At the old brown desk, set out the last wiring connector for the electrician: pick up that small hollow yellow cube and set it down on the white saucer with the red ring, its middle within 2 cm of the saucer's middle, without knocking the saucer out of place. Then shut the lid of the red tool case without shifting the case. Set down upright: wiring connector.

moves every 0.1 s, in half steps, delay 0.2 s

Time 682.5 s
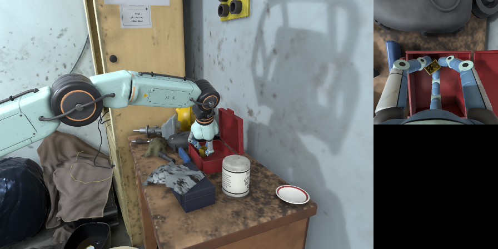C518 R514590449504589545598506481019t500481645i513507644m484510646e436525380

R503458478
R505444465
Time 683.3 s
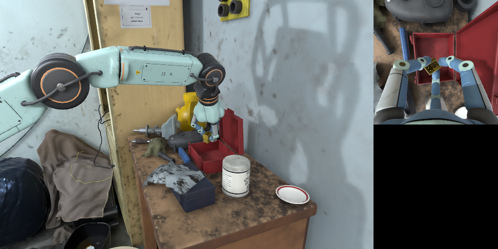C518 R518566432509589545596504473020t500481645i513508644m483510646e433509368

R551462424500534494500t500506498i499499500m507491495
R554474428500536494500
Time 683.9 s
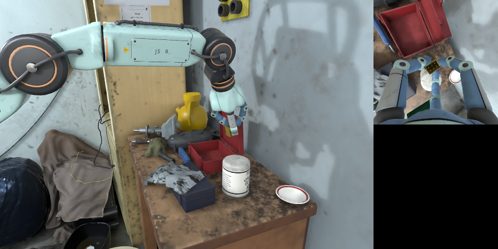C518 R535555407531587538579499439020t500481646i513508645m483509646e433505359

R565540447500538494500t500509496i495497498m511489493
R564554452500536494500
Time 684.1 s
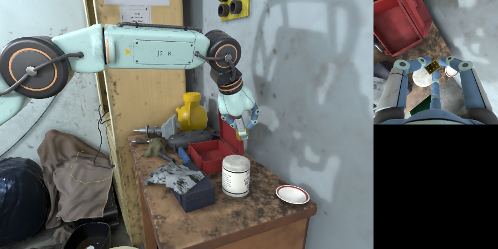C518 R542557401538586533570497429020t500481646i513508645m483509646e435507358

R563564454499536492500
R560576457499536492500m512489492
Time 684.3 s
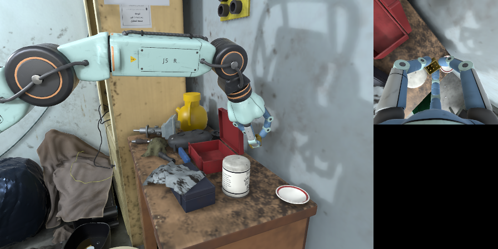C518 R549561395544585528559496420019t500481645i512507644m483509646e438513358

R551578464500532494500
R542574474500524494500
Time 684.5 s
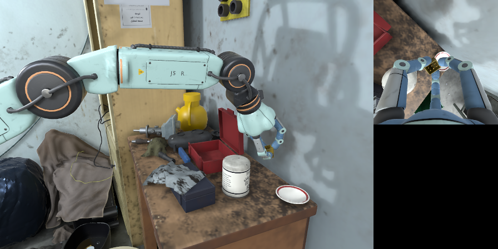C518 R556569390550584522548494412019t500481645i512507645m483509646e441519358

R532564481501518496500
R519544487
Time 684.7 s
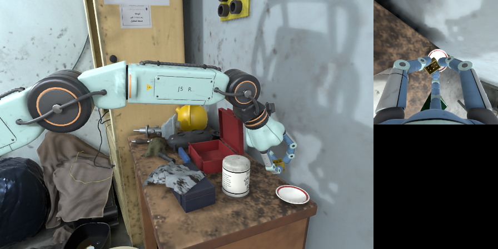C518 R561577386553583516537494407019t500481645i512507645m483509646e443526358

R511528494t500506498i501500501m508491495
R504514499
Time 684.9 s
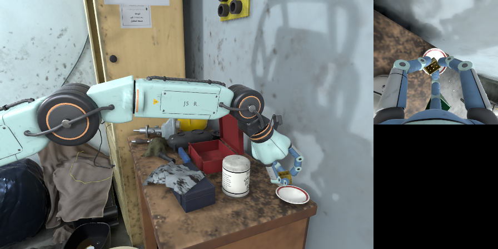C518 R564584384555582513532494406019t500481645i512507645m483509646e445531358

Ri501500500
hold
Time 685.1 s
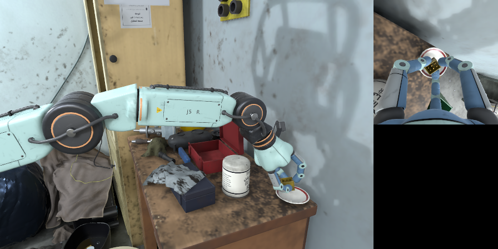C518 R565586383555582513532494405019t500481645i513508645m483509646e446533358

hold
R502502499t500507496i499499499m509491494
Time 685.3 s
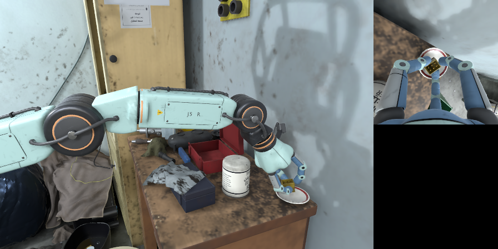C518 R565586383555582513532494405020t500481646i513508645m483509646e445533358

R503504497
R505508496t500508496
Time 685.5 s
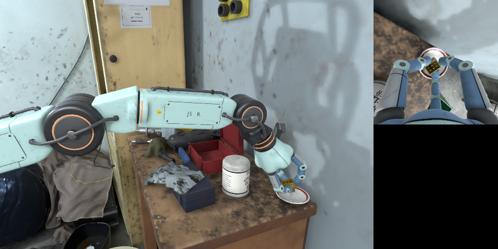C518 R565586383555582513532494405020t500481646i513508645m483509646e446533358

R505510496m510490494
R503510497
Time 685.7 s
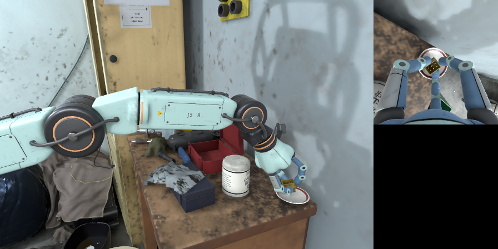C518 R566587383555582513532494405019t500481645i513508645m483509646e446535358

R499508498i499499499
R500506500i498499499m510490493
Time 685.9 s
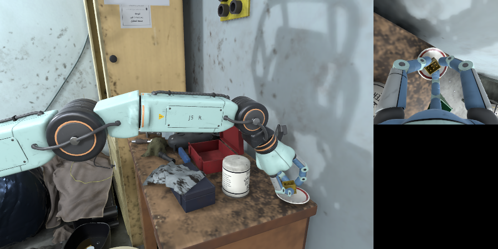C518 R566588382555582513532494405019t500481645i513508645m483509646e446536358

R500504500t500509497
R500506500m511489493
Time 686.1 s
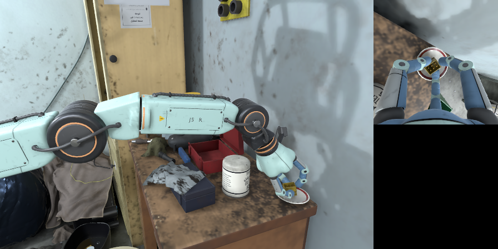C518 R566589382555582513532494406019t500481645i513508645m483509646e446536358

R500504500
R500506500i498498499
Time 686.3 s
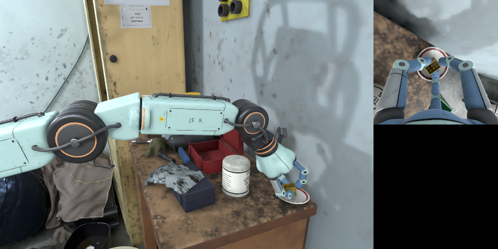C518 R566589382555582513532494406019t500481645i513508644m483509646e446536358

R500500500t499509496i497498499m512488492
hold
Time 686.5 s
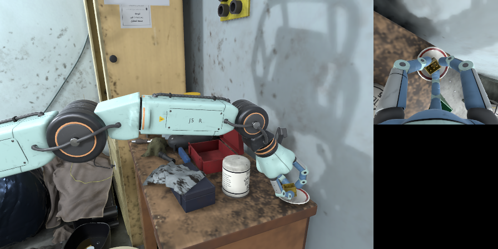C518 R566589382555582513532494406019t500481645i513508645m484510645e446536358

Rt499510496
hold
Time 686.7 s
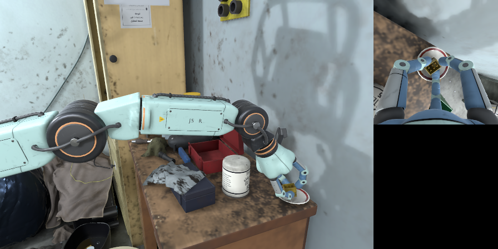C518 R566589382555582513532494406019t500481645i513507645m484510646e446536358

hold
hold
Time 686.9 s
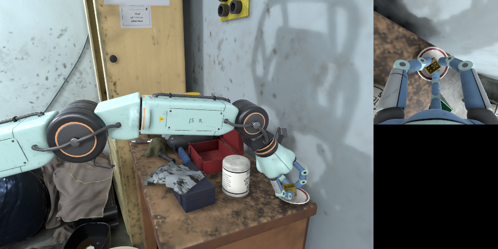C518 R566589382555582513532494406019t500482645i513508645m484510646e446536358

Rt500501498i503502499m505494496
Rt500496499m497502500
hold
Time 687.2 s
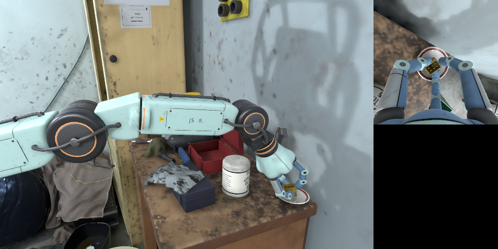C518 R566589382555582513532494406019t500482645i513508645m484510646e446536358

Rt500496499i503502499m497502499
Rt500494500i503502499m497502499
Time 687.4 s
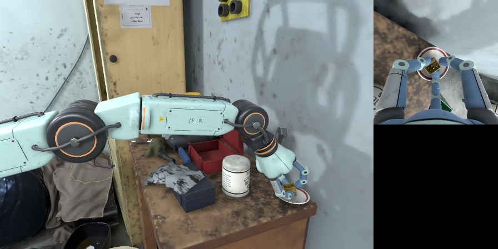C518 R566589382555582513532494406023t500479645i515509644m482510645e446536358

Rt500494501i504502500m496502500
Rt500495502i506503502m496502502
